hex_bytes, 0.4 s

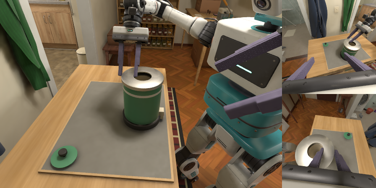R -42 313 556, -6 83 -56, -99 0 12, 47. L 167 170 267, -74 63 22, 21 -9 97, 128. Camera 1380, 1 59 81, 100 -2 0

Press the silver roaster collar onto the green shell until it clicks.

7C280285D800800800B62800800800800800800000
